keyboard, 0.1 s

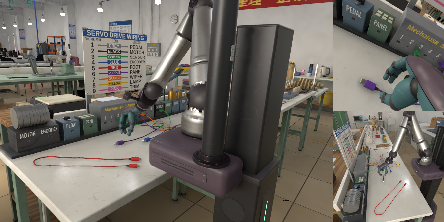R -164 351 978, -14 98 -13, -68 0 74, 25, tips 15 27 124, 24 66 125, 6 67 125, -10 40 66, -22 39 60. Base. Camera 403, 1 25 97, 100 -4 0

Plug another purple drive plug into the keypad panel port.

> x1
